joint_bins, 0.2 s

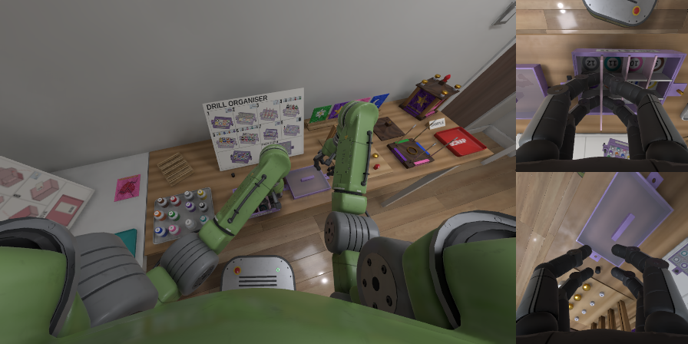R joints 11 -22 93 47 110 159 47, 469 -277 121, 0 0 -100, 61 79 0, 26, tips 18 -21 146, 18 21 147, -18 21 147, -18 -21 147. L joints -41 -34 94 49 50 -139 17, 371 -41 71, 4 3 -100, -24 97 2, 0, tips 19 5 145, 18 -7 146, -18 -7 146, -18 6 145. Torso joints 660. Base. Camera 101 -2 692, 53 -1 -85, -2 -100 0

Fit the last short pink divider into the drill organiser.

128 128 128 128 128 128 128 53 128 128 128 128 128 128 128 128 128 128 128 128 131 124 126 134 129 133 123 0 128 128 128 128 128 128 128 128 128 128 128 128 128 128 128 128
